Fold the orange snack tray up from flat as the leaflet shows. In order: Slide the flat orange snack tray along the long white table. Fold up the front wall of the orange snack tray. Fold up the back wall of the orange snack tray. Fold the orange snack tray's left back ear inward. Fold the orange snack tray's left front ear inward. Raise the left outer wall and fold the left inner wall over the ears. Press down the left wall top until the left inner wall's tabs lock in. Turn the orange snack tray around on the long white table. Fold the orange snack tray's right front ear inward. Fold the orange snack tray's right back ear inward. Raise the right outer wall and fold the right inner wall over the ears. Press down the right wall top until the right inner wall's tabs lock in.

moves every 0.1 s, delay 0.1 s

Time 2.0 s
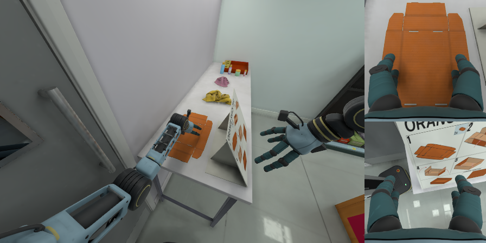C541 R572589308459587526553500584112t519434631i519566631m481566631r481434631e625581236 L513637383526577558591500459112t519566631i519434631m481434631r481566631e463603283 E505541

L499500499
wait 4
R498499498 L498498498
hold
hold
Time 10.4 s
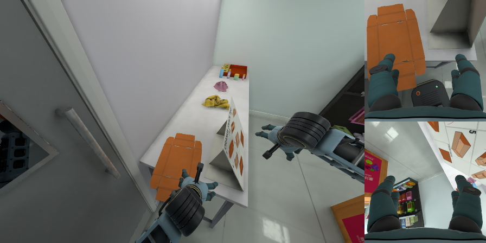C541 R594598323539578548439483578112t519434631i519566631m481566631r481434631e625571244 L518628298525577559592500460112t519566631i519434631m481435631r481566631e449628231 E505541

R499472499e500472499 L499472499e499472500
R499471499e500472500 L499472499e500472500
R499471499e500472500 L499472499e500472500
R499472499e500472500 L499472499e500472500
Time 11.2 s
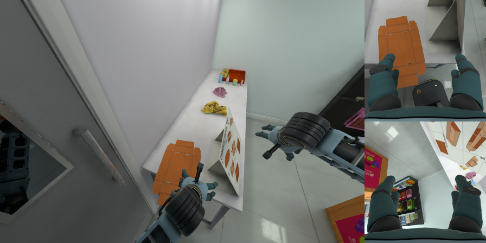C541 R594598323539578548439483578112t519434631i519566631m481566631r481434631e625572244 L518628298525577559592500460112t519566631i519434631m481435631r481566631e449628231 E505541

R498474499e500472499 L499474499e498472499
R498480499e500475498 L499480499e496474499
R499487499 L499488499
hold
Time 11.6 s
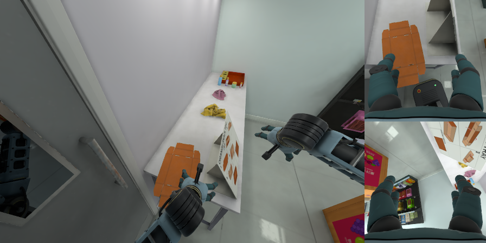C541 R594600323539578548439483578112t519434631i519566631m481566631r481434631e625572244 L518630298525577559592500460112t519566631i519434631m481435631r481566631e448628231 E505541

hold
hold
hold
B500500502
B502498509
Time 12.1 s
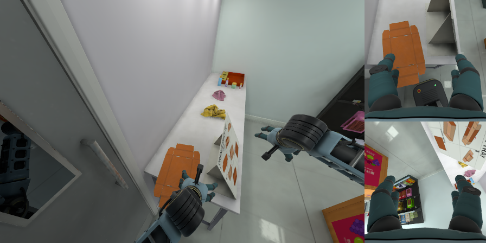C541 R594600323539578548439483578112t519434631i519566631m481566631r481434631e625572244 L518630298525577559592500460112t519566631i519434631m481435631r481566631e448628231 E505541

B505496521
B508494534
B511492545
B514490555
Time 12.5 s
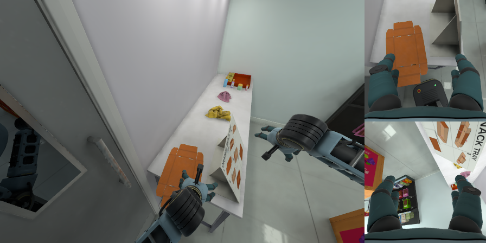C541 R595600323539578548439483578112t519434631i519566631m481566631r481434631e626572247 L518630298525577559592501460112t519566631i519434631m481435631r481566631e448628231 E505541

B516489563
B517488569
B518487573
B518487575
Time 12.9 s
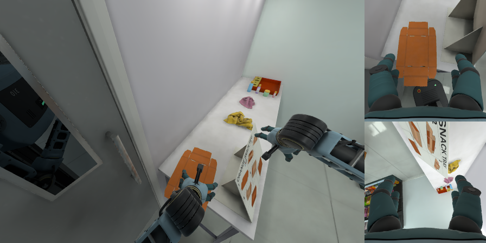C541 R594600323539578548439483578112t519434631i519566631m481566631r481434631e625572248 L518630298525577559592500460112t519566631i519434631m481435631r481566631e448628231 E505541

B518487576
B518488574
B517488569
B515489562
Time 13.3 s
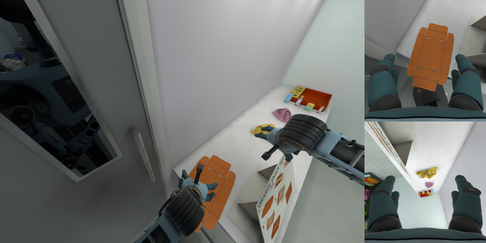C541 R594600323539578548439483578112t519434631i519566631m481566631r481434631e625572248 L517630298525577559592500460112t519566631i519434631m481435631r481566631e448628230 E505541

B513490554
B511492544
B508494534
B505496522
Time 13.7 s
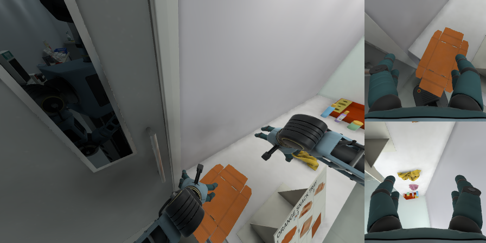C541 R594600323539578548439483578112t519434631i519566631m481566631r481434631e625572245 L517630298526577559592500460112t519566631i519434631m481435631r481566631e448628230 E505541

B502498509
hold
hold
hold
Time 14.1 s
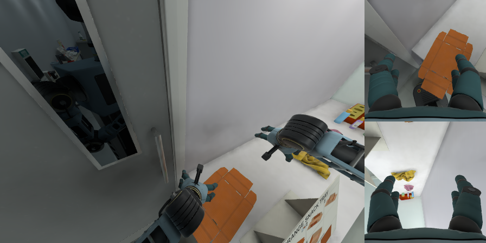C541 R594600323540578548439483578112t519434631i519566631m481566631r481434631e625572243 L518630298526577559592500460112t519566631i519434631m481435631r481566631e448628231 E505541

hold
hold
E494507
E474530
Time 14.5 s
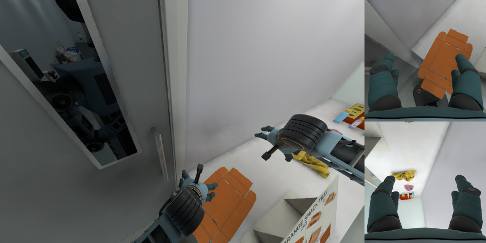C541 R594600323539578548439483578112t519434631i519566631m481566631r481434631e625572243 L518630298525577559592500460112t519566631i519434631m481435631r481566631e448628231 E505541

E448560
E428583
E425587
E441568
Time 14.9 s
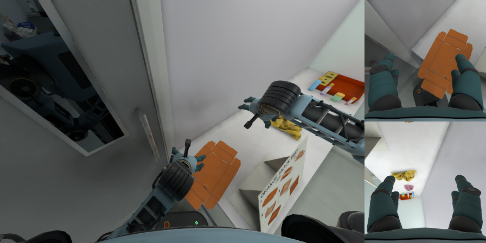C559 R566593347526578557421483559112t519434631i519566631m481566631r481434631e616565278 L498623302509577564599500485112t519566631i519434631m481435631r481566631e448621220 E490558

hold
hold
hold
hold
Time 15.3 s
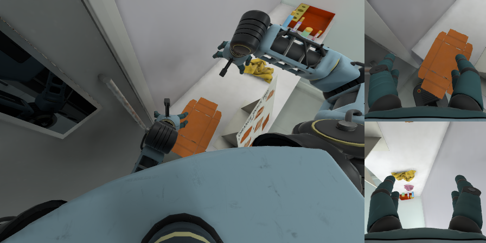C566 R552590355519578559415483550112t519434631i519566631m481566631r481434631e610562293 L490620303502577564600500497112t519566631i519434631m481435631r481566631e450618215 E483566

hold
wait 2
R498501499500499500500
R493507499498496499500
R483519500495489498500e495503505
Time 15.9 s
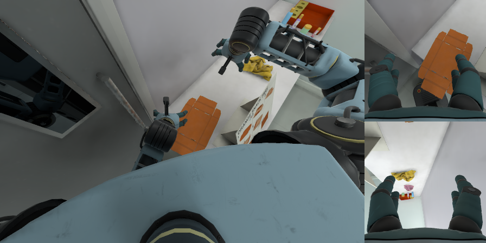C566 R551590355518579559414483548112t519434631i519566631m481566631r481434631e610562293 L489620304502577564600500497112t519566631i519434631m481435631r481566631e450618215 E483566

R471535500491480497500e492505508
R458553498487470496500e488506512
R448569494484462496500e484508515
R441582487483454495500e480508518
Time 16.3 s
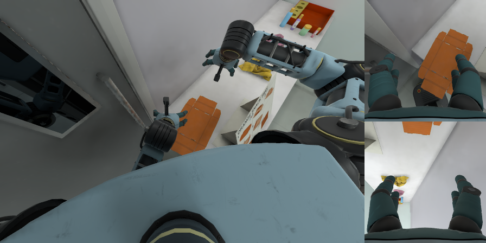C566 R539605356506585552403492525112t519434631i519566631m481566631r481434631e606564297 L489620304502577564600501497112t519566631i519434631m481435631r481566631e450618215 E483566

R441590479483449495500e478507519
R446595470485446495500e476504520
R456596465488445495500e474503520
R469592463491446495500e475500519
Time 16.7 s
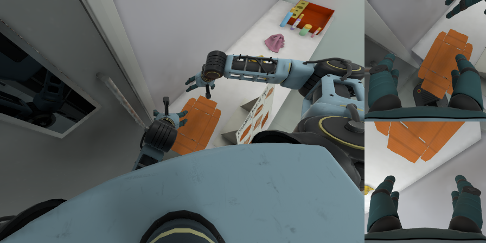C566 R521635348487593534405498470112t519434631i519566631m481566631r481434631e598566303 L489620303502577564600501497112t519566631i519434631m481435631r481566631e450618215 E483566

R484585465494449495500e475498518
R497574469496454495500e478498515
R507562476499460495500e480497513
R512548483500468496500e484494511
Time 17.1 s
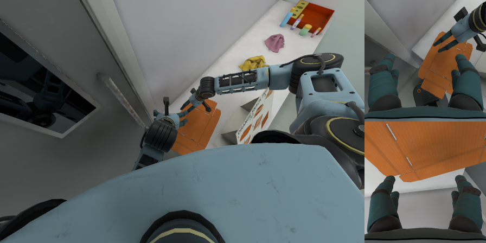C566 R518660338478596520433500426112t519434631i519566631m481566631r481434631e591566308 L490620303502577564600500497112t519566631i519434631m481435631r481566631e450618215 E483566

R513534489501476497500e488495508
R510520493501485498500e493496505
hold
hold
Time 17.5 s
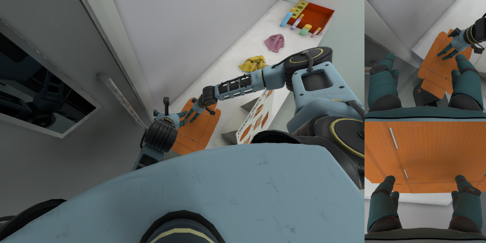C566 R521669335477596516450502413112t519434631i519566631m481566631r481434631e588565310 L489620303502577564600500497112t519566631i519434631m481435631r481566631e450618215 E483566

hold
hold
R499507499 L503509496501502500500t500498500i500503500m500503500r500498500
R499515499500500499500 L508521493501503501500t500488500i500512500m500512500r500488500
R500520499 L515538489502506502500t500488500i500512500m500512500
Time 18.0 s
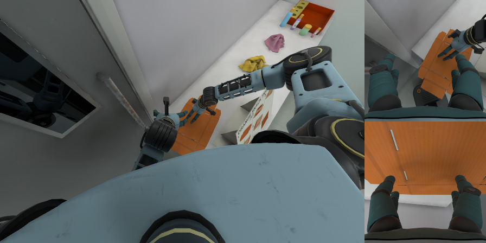C566 R521670335477596516451502413112t519434631i519566631m481566631r481434631e587566311 L490621303502576565600501496112t519565631i519435631m481436631r481565632e449618214 E483566

R500521499499499500500 L521550486502508503500t500489500i500511500m500512500r500490500
R500518500 L526555483503511504500t500489500i500511500m500511500r500491499e482499484
R500514499 L529554481503512504500t500489500i500511500m500511500r500490500e485499488
R500509499 L532550479504513505500t500489500i500511500m500511500r500490500e488499491
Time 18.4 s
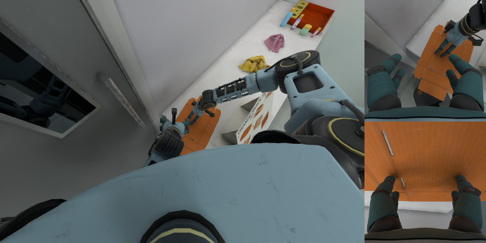C566 R521677335477596514451501413112t519434631i519567631m481566631r481434631e584569311 L497636299505575566599505488084t519550631i519449631m481450631r481552632e444617209 E483566

R499508497500500500500 L534547478504514505500t500489500i500511500m500511500r500489500
R496508491 L536543477504515505500t500489500i500511500m500511500r500490500
R493508483500500500500i500499501 L539539476504516506500t500489500i500511500m500511500r500490500
R489508475 L541534475505518506500t500488500i500511500m500512500r500489500
